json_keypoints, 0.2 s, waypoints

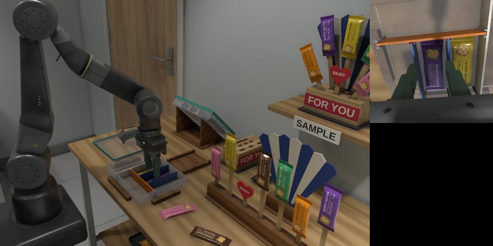R 383 -188 59, 3 -1 -100, 1 100 -1, 40. Base. Camera -69 -975 628, 54 74 -41, 81 -59 1
{"arm": {"points": [379.3, -186.6, 178.7, 382.5, -217.7, 59.0, 383.1, -157.8, 58.4]}, "base": [0.0, 0.0, 0.000]}

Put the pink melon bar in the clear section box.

{"arm": {"points": [360.9, -213.7, 189.4, 371.7, -251.1, 70.9, 375.1, -183.3, 69.3]}, "base": [-0.3, -0.2, 0.000]}
